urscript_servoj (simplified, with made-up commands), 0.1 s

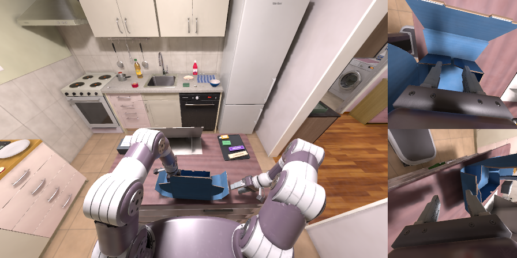R joints 39 47 35 92 50 46 -83, 335 -257 962, 5 67 -74, 6 74 67, 62. L joints -12 27 51 87 0 15 -82, 391 119 961, 1 0 -100, 100 -6 1, 50. Torso joints 872. Base. Camera 22 -2 1753, 73 0 -69, -1 -100 0
right: servoj([0.6858, 0.8125, 0.6090, 1.6118, 0.8671, 0.7973, -1.4420])
right: rq_move(85)
left: servoj([-0.2044, 0.4678, 0.8868, 1.5267, 0.0076, 0.2538, -1.4377])
left: rq_move(120)
set_torso([0.872])
set_base([0.000, 0.000, 0.0000])

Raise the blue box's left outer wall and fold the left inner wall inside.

right: servoj([0.6440, 0.8261, 0.6380, 1.6053, 0.9355, 0.7989, -1.4777])
left: servoj([-0.2027, 0.4849, 0.8857, 1.5131, 0.0202, 0.2557, -1.4546])
left: rq_move(119)
set_base([0.000, 0.000, 0.0001])
